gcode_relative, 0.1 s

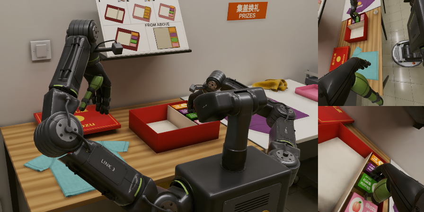R 605 -285 87, 1 -2 -100, 100 2 1, 44, tips 15 16 125, 21 76 126, 4 75 125, -13 75 122, -28 72 109. L 306 291 325, -24 33 -91, -52 75 41, 96, tips 15 12 123, 21 -106 124, 4 -106 125, -13 -107 122, -28 -104 102. Base. Camera -628 614 731, 80 -46 -37, -48 -87 4

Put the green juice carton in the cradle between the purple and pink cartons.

T1 G91 G1 X0.0 Y0.0 Z0.0 A0.0 B0.0 C0.0 S50.1
